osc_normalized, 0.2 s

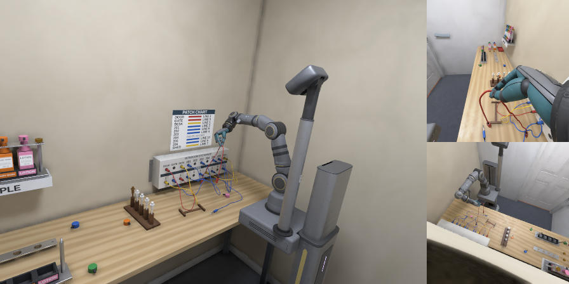R 417 126 405, -56 31 -77, 49 87 0, 0, tips 13 36 105, 14 43 105, 5 38 52. Base. Camera -492 1087 777, 69 -68 -26, -68 -73 11

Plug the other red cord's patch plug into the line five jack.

[0.005, 0.009, 0.086, -0.026, -0.040, -0.017, 1.00, 0.000, 0.000, 0.000, 0.000, 0.000, 0.000, 0.000, 0.000, 0.000, 0.000, 0.000, 0.000]
